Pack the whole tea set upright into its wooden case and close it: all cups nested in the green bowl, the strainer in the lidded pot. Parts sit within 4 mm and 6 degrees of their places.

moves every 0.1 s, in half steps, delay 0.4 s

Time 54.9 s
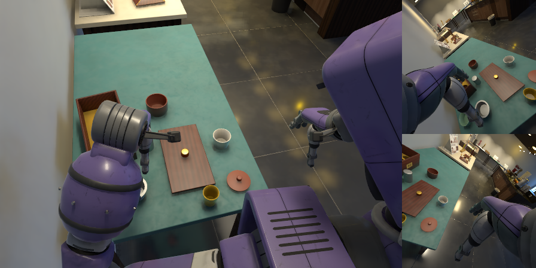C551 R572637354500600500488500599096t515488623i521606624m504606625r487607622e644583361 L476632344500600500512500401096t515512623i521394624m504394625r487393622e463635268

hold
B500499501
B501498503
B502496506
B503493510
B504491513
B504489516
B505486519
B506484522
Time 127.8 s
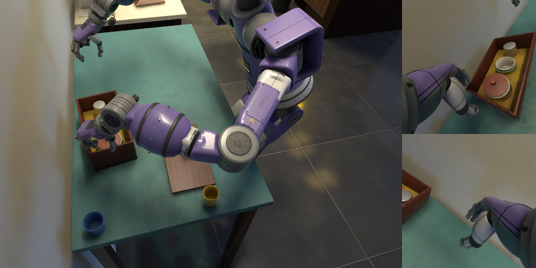C551 R402668478500600500407500463051t515513624i524580625m506580625r490540566e467614549 L434673370499600501599501484066t515494624i524413625m507413625r490460566e530633343

L502510414499462499500e506492495
L502512414500462500500
L502512414499462501500
L503518421499464499500
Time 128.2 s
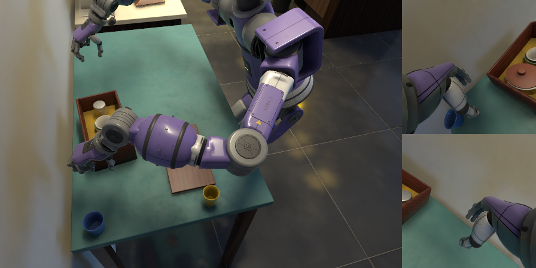C551 R402668478500600500407500463051t515513624i524580625m506580625r490540566e467614550 L435674353499600501600501509067t515495624i524412625m507412625r490460566e533633342

L502524431499468499500
L501528450500476500500
L501526469499486501500
L501516486
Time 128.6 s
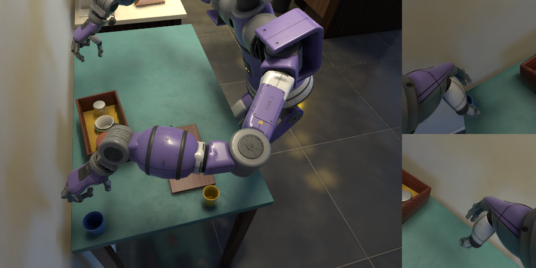C551 R402668478500600500407500463051t515513624i524580625m506580625r490540566e467614550 L435677335499600501593500536067t515495624i524412625m507412625r490460566e534632341

hold
hold
hold
L499514501
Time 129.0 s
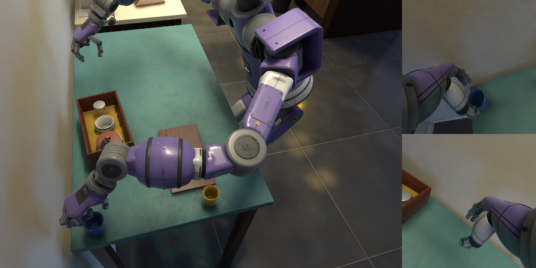C551 R402668478500600500407500463051t515513624i524580625m506580625r490540566e467614550 L436682324500600501586500552067t515495624i524412625m507412625r490460566e532633342

L499526501499498499500
L499534501
L500534500500500500500
L500532500
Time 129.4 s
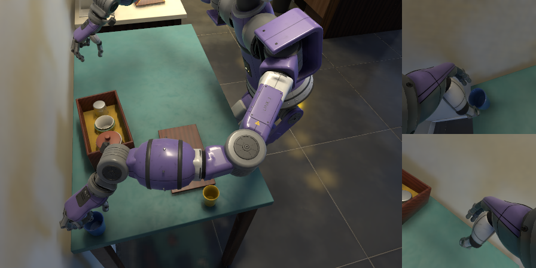C551 R402668478500600500407500463051t515513624i524580625m506580625r490540566e467614550 L436684323500600500585500552067t515495624i524412625m507412625r490460566e532634342

L499522501
L500512500
hold
hold
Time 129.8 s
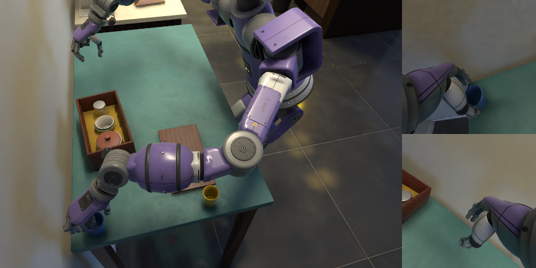C551 R402668478500600500407500463051t515513624i524580625m506580625r490540566e467614550 L436691323500600500585500552067t515495624i524412625m507412625r490460566e531637344

Lt500496500i500503500m500503500
Lt500491500i500509500m500508500
Lt500487500i500512500m500512500
Lt500497500i499501500m500501500
Lt501493500i499502500m500501500r500500498
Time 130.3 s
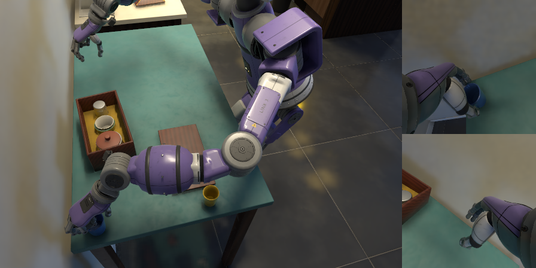C551 R402668478500600500407500463051t515513624i524580625m506580625r490540566e467614550 L436692323500600500585500552067t515494624i524412625m507412625r490460566e531638344

Lt501486498i499505499m500504498r500500497
Lt501483497i499508499m499508498r500500497
Lt501485498i499508499r500500497
Lt501484498i499511499m500510499r500500497
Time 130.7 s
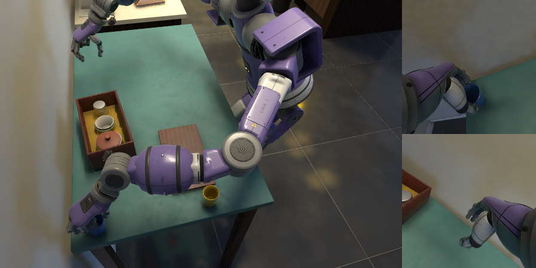C551 R402668478500600500407500463051t515513624i524580625m506580625r490540566e467614550 L436692323500600500585500552052t515487624i524420626m507420625r490460566e531638344

Lr500500497
Lr500500497
L499498501t501482497m500508498r500499497
L499490501
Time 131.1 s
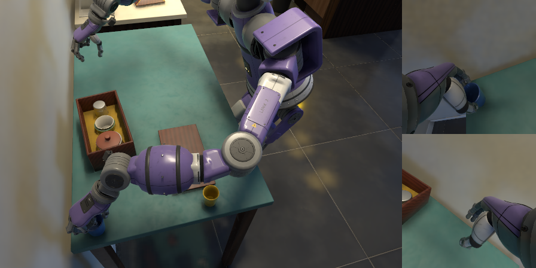C551 R402668478500600500407500463051t515513624i524580625m506580625r490540566e467614550 L436692323500600500585500552050t515484624i523419625m506419625r490460562e531638344

L500480500
L501466499t500482497r500499499
L501454501e503476492
L498444510500502500500e500470492
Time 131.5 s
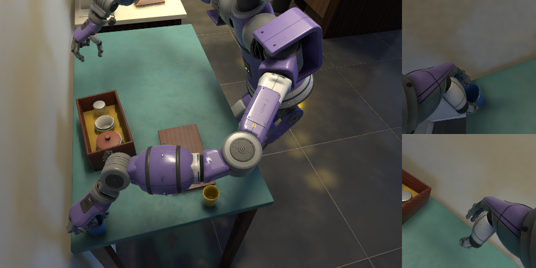C551 R402668478500600500407500463051t515513624i524580625m506580625r490540566e467614550 L436692324500600500585500552050t515486624i524421625m506421625r490459558e531637344

L498440521500506500500i500509499r500499499
L494444549500516500500
L490446577500526500500
L487456599501532499500
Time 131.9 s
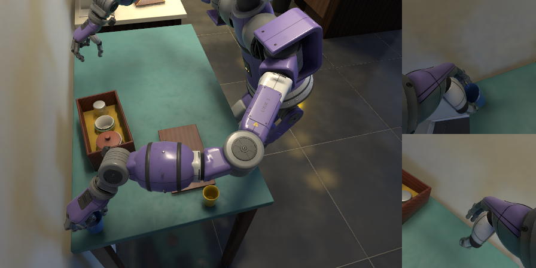C551 R402668478500600500407500463051t515513624i524580625m506580625r490540566e467614550 L436686324500600500585500552050t514485624i524421625m506420625r490458557e532635343

L487460607501532499500
L487466607500532500500
L487470607500532500500e477490510
L487474610501534499500e471490513
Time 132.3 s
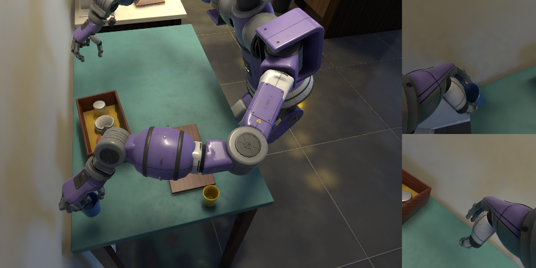C551 R402668478500600500407500463051t515513624i524580625m506580625r490540566e467614549 L434674333500600500590501543050t514485624i524421625m506420625r490457556e532631342

L488472608501534499500e467492517
L487474610500534500500e462494521
L485472608500532500500
L488476608501532499500t502482497i498509499
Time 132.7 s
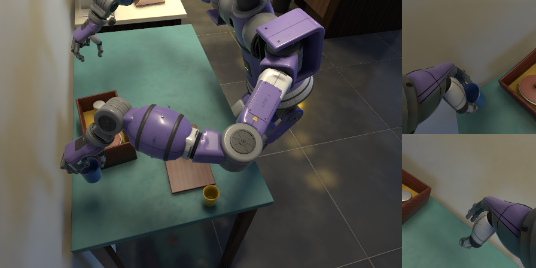C551 R402668478500600500407500463051t515513624i524580625m506580625r490540566e467614549 L432667355500600499598500521050t514485624i524421625m506420625r490457556e528629343

L487476607501532499500
L487482610500532500500
L487492607501532501500
L489512600501530501500e462502538
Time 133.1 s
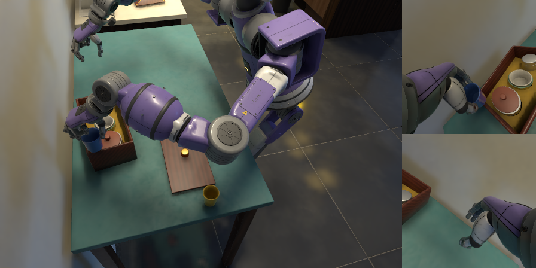C551 R402668478500600500407500463051t515513624i524580625m506580625r490540566e467614549 L429661378500600499600500497050t514485624i524421625m506420625r490457556e520628347

L489528583500524500500
L493534552500516500500
L498534524503510500500
L500522506
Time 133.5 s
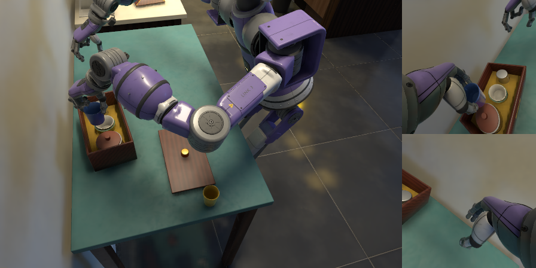C551 R402668478500600500407500463051t515513624i524580625m506580625r490540566e467614549 L426658404500600500596500471050t514485624i524420625m506420625r490457556e509628357

hold
hold
hold
L499516499
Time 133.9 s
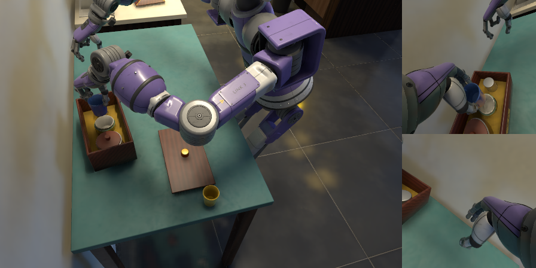C551 R402668478500600500407500463051t515513624i524580625m506580625r490540566e467614549 L424664413500600500592500461050t514485624i524420625m506420625r490457556e506630361

L499534499
L500544500
L500542500
L499536499499500501500
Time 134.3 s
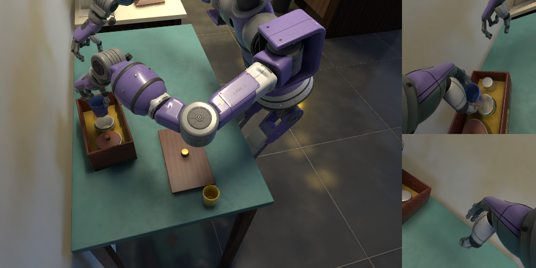C551 R402668478500600500407500463051t515513624i524580625m506580625r490540566e467614549 L424665413500600501592500461050t514485624i524420625m506420625r490457556e506631361

L500528497
L501524499
L500526500
L500532500
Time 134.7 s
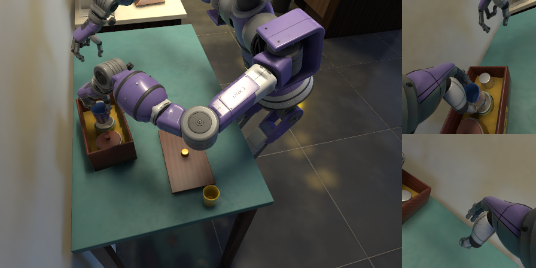C551 R402668478500600500407500463051t515513624i524580625m506580625r490540566e467614549 L424674413500600500592500461050t514485624i524420625m506420625r490457556e507635361

L500534500
L500532500
L501528501
L501520501
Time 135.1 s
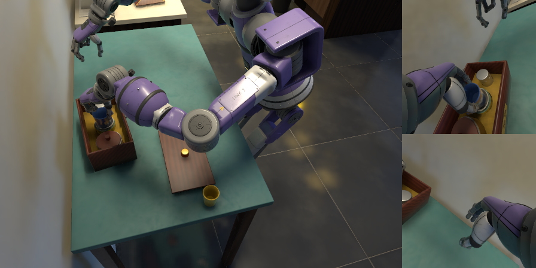C551 R402668478500600500407500463051t515513624i524580625m506580625r490540566e467614550 L424680413500600500592500461050t514485624i524420625m506420625r490457556e508638361

L500514500
hold
hold
L500502500
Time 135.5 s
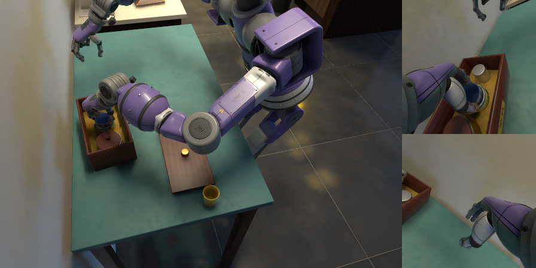C551 R402668478500600500407500463051t515513624i524580625m506580625r490540566e467614549 L424686413500600500592500461050t514485624i524420625m506420625r490457556e509641362

hold
Lt501486498i500507499m500506499
Lt500495500i500502500m500502500
Lt500501500i500499500m500499500
Lt500501500i500499500
Lt500501500i500498500m500498500
Lt500502500i500497500m500497500
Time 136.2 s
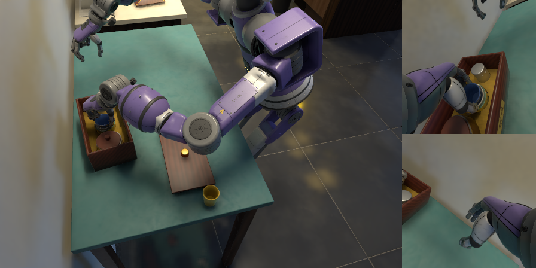C551 R402668478500600500407500463051t515513624i524580625m506580625r490540566e467614549 L424687413499600500592501461050t514486624i524421625m506420625r490457556e509642362

Lt500506500i500494500m500493501r500501502
Li500496500r500501505
Lt501503500m500498500r500501505
Lr500501506
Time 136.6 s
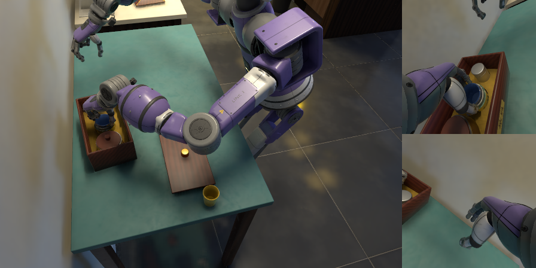C551 R402668478500600500407500463051t515513624i524580625m506580625r490540566e467614549 L424687413499600500592501461054t514488624i524419625m506419624r490457556e509642362

L500498500r500501505
L500484500
L500466500e495478494
L503450497r500500501
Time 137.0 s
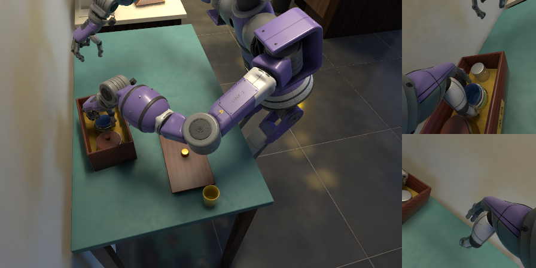C551 R402668478500600500407500463051t515513624i524580625m506580625r490540566e467614549 L424688413500600500592500461065t514493624i524414625m506413625r490458560e509642363

L509444492t500498500i500502500m500501500
L532452476500498497500t500496500m500502500
L557464459t500498500i500501500m500501500
L577478445500496500500t500496500i500503500m500503500
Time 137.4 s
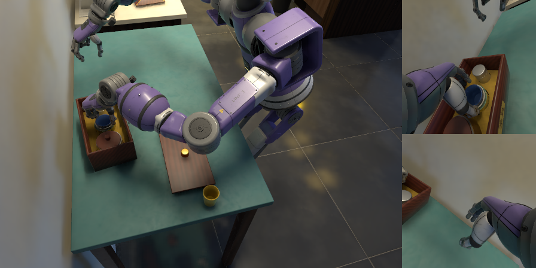C551 R402668478500600500407500463051t515513624i524580625m506580625r490540566e467614549 L424684413500600500592500461064t515493624i524414625m506414625r490459565e509640362

L586488437500494500500t500501500i499500500m500500501
L592496435t500501500i500499500e591490436
L594500433500496497500m500499500e597484441
L592504435500496497500
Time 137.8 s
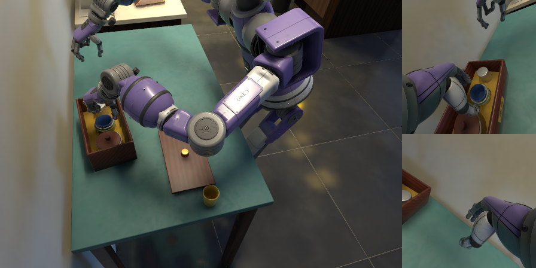C551 R402668478500600500407500463051t515513624i524580625m506580625r490540566e467614549 L431675409500600500592500461060t515491624i524416625m506415625r490459566e513636356

L589504435501494499500
L591506436
L592504435501496499500
L592506435500496497500
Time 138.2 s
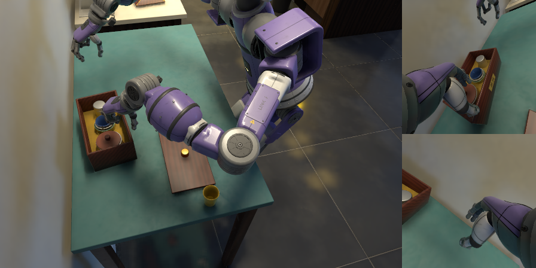C551 R402668478500600500407500463051t515513624i524580625m506580625r490540566e467614550 L449673395500600500594500465060t515491624i524415625m506415626r490459566e532634342

L589504435499494499500
L591504433499494499500
L591504436501496499500
L591506436501496499500
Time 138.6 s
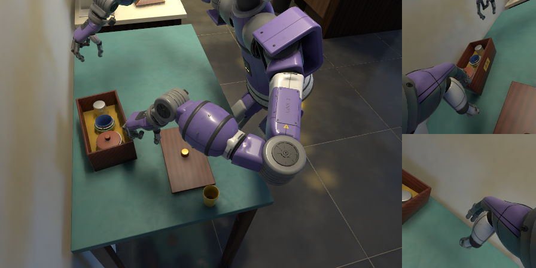C551 R402668478500600500407500463051t515513624i524580625m506580625r490540566e467614550 L469674382500600500595500468060t515491624i524415625m506415625r490459566e555630335

L589506435501494499500
L589508435e590438537
Re500494500 L589512437499496499500e580444540
L583518440499496499500e565454538
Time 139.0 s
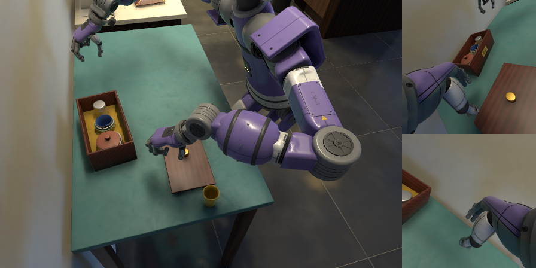C551 R402668478500600500407500463051t515513624i524580625m506580625r490540566e467614550 L488674368500600500596500472060t515491624i524415625m506415625r490459566e580619334

L573522447500496500500e550464533
L551530461501496499500
L526526479
L513518491
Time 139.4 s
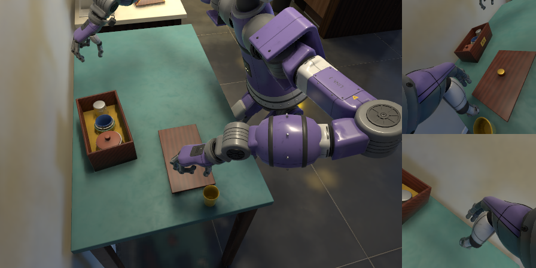C551 R402669478501600500407501463051t515513624i524580625m506580625r490540566e467614550 L507676355500600500597500475060t515491624i524415625m506415625r490459566e600606342

hold
hold
hold
L499512501
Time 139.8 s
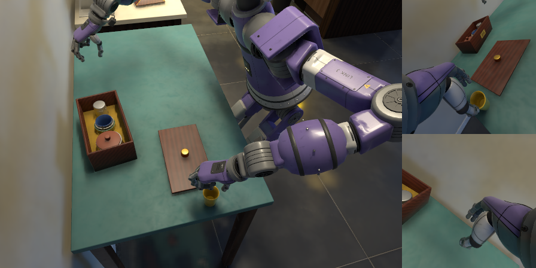C551 R402668478500600500407500463051t515513624i524580625m506580625r490540566e467613549 L518681347500600501597500477060t515491624i524415625m506415625r490459566e607601346

L499524501
L500534500499500501500
L501534501
L501530501
L500522500
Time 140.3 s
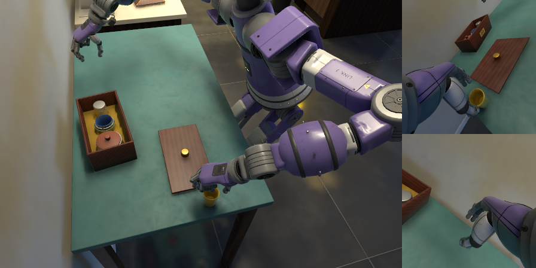C551 R402668478500600500407500463051t515513624i524580625m506580625r490540566e467613549 L519683346501600500597499477060t515491624i524415625m506415625r490459566e606601346

hold
hold
L500500500
Lt500495500i500506500m500506500
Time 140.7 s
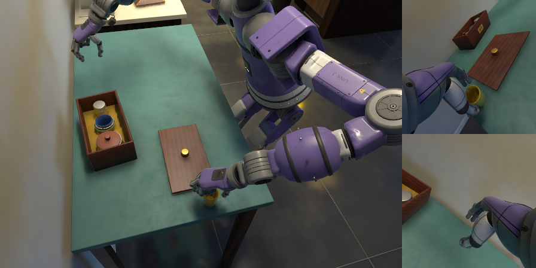C551 R402668478500600500407500463051t515513624i524580625m506580625r490540566e467613549 L519690346500600500597500477060t515491624i524415625m506415625r490459566e604603344

Lt500489500i500511500m500511500
Lt500488500i500512500m500512500
Lt500498500i500501500m500501500
Lt500493499i499502500m500501499r500500499
Lt501486497i499505499m500505498r500500497
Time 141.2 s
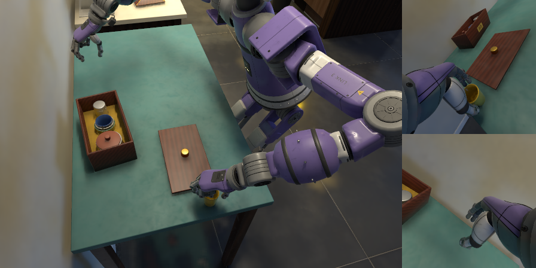C551 R402668478500600500407500463051t515513624i524580625m506580625r490540566e467613549 L519691346500600500597500477054t515488625i524419625m506419625r490459566e603603344

Lt501484497i499508499m500508498
Lr500500497
Lt501484497i499511498m500510498r500500497
hold
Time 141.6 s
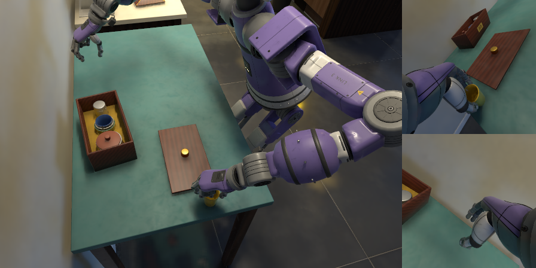C551 R402668478500600500407500463051t515513624i524580625m506580625r490540566e467613549 L519691346500600500597500477044t515483624i524423626m506423625r490459565e603603344

Lr500500497
hold
Lt501483497r500499497
L500494500
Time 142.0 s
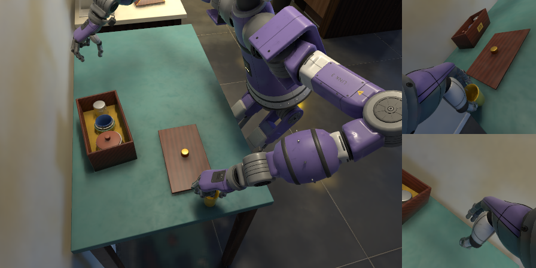C551 R402668478500600500407500463051t515513624i524580625m506580625r490540566e467613549 L519691346500600500597500477043t515482624i524424625m506424625r490459562e603603344

L500486500
L499474501i499509499r500499499
L497464503500502500500
L493452507
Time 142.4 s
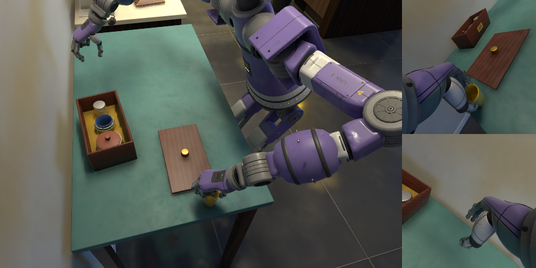C551 R402668478500600500407500463051t515513624i524580625m506580625r490540566e467613549 L519691346500600500597500477042t515482624i524424625m506425625r490459558e604603344

L481438512500502500500
L466432523500502500500
L447432537500504500500
L431442549500504500500
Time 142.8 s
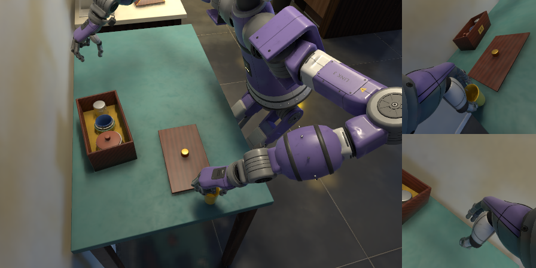C551 R402668478500600500407500463051t515513624i524580625m506580625r490540566e467613549 L518685347500600500597500476042t515482624i524424626m506425625r490458556e606601346

L421454556500504500500
L417470560500504500500
L411478563501506501500
L412486561501506501500
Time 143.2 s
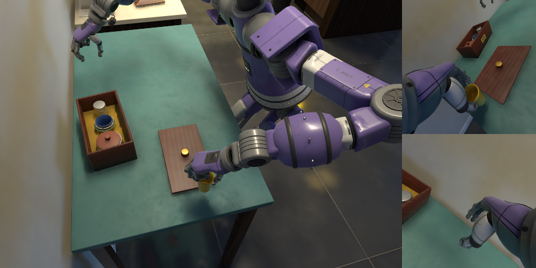C551 R402668478500600500407500463051t515513624i524580625m506580625r490540566e467613549 L512673351500600499597500475042t515482624i524424626m506425625r490458556e604601345

L412488561
L412490564500504500500e382556486
L411490565500504500500
L411490563499504501500
